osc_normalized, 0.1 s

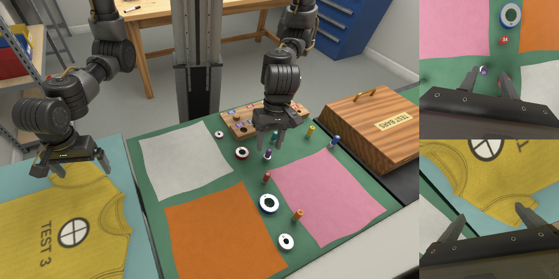R 408 -356 879, 0 0 -100, 0 -100 0, 110. L 380 175 886, 24 0 -97, 0 -100 0, 48. Base. Camera 772 -69 1406, -64 10 -76, 12 99 2

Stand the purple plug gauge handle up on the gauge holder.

[0.000, 0.000, 0.000, 0.000, 0.000, 0.000, -1.00, -0.007, 0.015, -0.007, 0.001, -0.006, 0.000, 0.13, 0.000, 0.000, 0.000]
